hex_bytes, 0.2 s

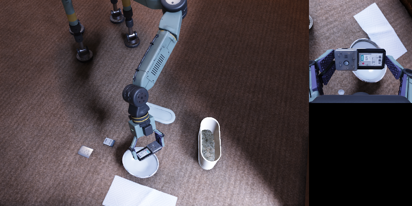R -41 894 372, 15 88 -45, -81 -15 -56, 105. Camera 1039, -1 83 55, 100 2 0

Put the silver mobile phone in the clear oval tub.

90D5FD7E986380865533B
